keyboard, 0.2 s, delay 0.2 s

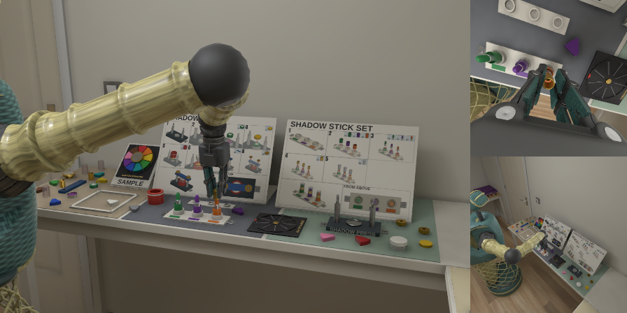R -62 483 1374, 2 99 10, 94 1 -33, 19. Base. Camera 584, 0 27 96, 100 1 0

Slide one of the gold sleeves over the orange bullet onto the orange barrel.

> f5 w1 x8
